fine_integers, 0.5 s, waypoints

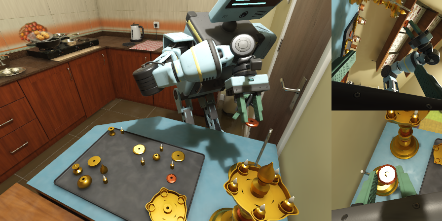R 583 -255 281, 62 -14 -77, -23 -97 -1, 35. L 348 -37 121, 54 -82 21, 2 26 96, 110. Base. Camera 858 -633 578, -77 31 -56, 38 93 -1
58300,-25516,28076,28710,-3396,10328,3454,34763,-3701,12148,12741,4931,3532,11000,0,0,0

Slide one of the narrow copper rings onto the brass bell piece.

62099,-20742,27605,29355,-1134,10726,2470,34770,-3679,12156,12741,4926,3530,11000,-12,0,-1
